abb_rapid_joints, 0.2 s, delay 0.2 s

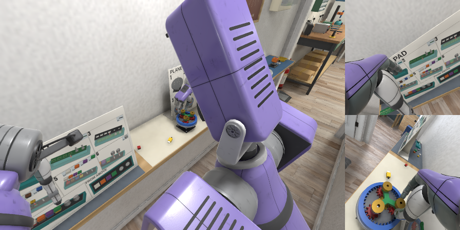R joints 129 70 -110 82 132 -71 -77, 488 -342 979, 0 0 -100, 18 98 0, 14, tips 15 26 125, 15 68 125, 6 43 74, -10 40 66. L joints 38 102 23 129 96 -81 43, 391 308 1173, 0 0 -100, -100 0 0, 96, tips 15 12 123, 21 -106 124, 4 -106 125, -13 -107 122. Torso joints 424. Base. Camera 33 302 1544, 50 -62 -61, -76 -65 3
T_ROB_R: MoveAbsJ [129.3,70.0,-109.8,82.5,131.8,-71.2,-76.9], vmax, fine, tool0;
T_ROB_R: g_MoveTo 14.4;
T_ROB_R: Set_thumb [15.3,26.3,124.6];
T_ROB_R: Set_index [15.4,67.9,125.3];
T_ROB_R: Set_middle [6.3,43.4,73.9];
T_ROB_R: Set_ring [-9.9,40.4,65.6];
T_ROB_L: MoveAbsJ [37.6,101.6,23.0,128.6,96.1,-80.9,43.0], vmax, fine, tool0;
T_ROB_L: g_MoveTo 96.0;
T_ROB_L: Set_thumb [15.0,12.0,123.1];
T_ROB_L: Set_index [21.1,-105.6,124.2];
T_ROB_L: Set_middle [4.0,-106.2,125.3];
T_ROB_L: Set_ring [-12.6,-106.9,121.5];
Set_torso [424.2];
Set_base [0.0,0.0,0.0];

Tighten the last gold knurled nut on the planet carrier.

T_ROB_R: MoveAbsJ [129.3,70.0,-109.8,82.5,131.7,-71.2,-76.8], vmax, fine, tool0;
T_ROB_R: g_MoveTo 0.0;
T_ROB_R: Set_thumb [16.1,40.1,121.2];
T_ROB_R: Set_index [16.8,55.2,122.3];
T_ROB_R: Set_middle [6.3,43.5,71.5];
T_ROB_R: Set_ring [-9.9,40.4,63.1];
Set_base [-0.1,0.0,0.0];
